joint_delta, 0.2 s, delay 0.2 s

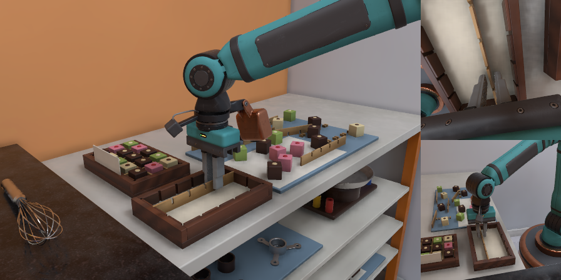R joints -42 5 108 0 67 116, 524 416 34, 0 0 -100, 96 28 0, 16. Camera -91 720 371, 85 -41 -34, -45 -89 -3

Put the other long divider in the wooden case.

R501494488500517499500
